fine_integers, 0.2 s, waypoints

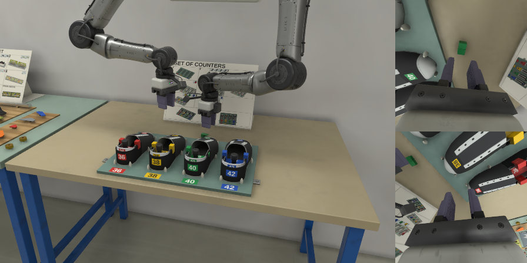R 89 -161 174, 0 1 -100, 91 -42 -1, 30. L -29 -20 67, 0 0 -100, -96 28 0, 30. Base. Camera 1134 217 538, -89 -22 -39, -24 97 2
8896,-16111,17401,-26418,-16842,-4,3015,-2930,-2006,6679,18817,-25116,-5,2987,0,0,0

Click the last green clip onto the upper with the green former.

8923,-16115,17385,-26404,-16830,15,3015,-2930,-2007,5679,18827,-25110,-3,2987,4,1,0
